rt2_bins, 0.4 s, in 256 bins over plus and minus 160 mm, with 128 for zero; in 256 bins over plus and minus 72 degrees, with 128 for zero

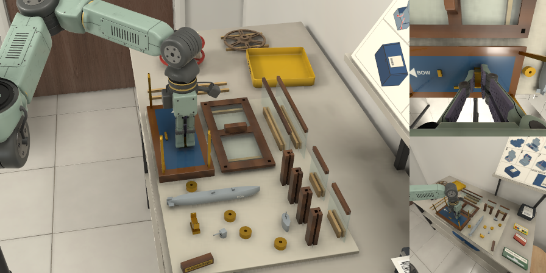R 621 113 58, 0 0 -100, -2 -100 0, 11. Base. Camera 458 -913 891, 16 76 -62, 98 -20 0

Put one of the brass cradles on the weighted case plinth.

0 128 128 128 128 128 128 199 128 128 128
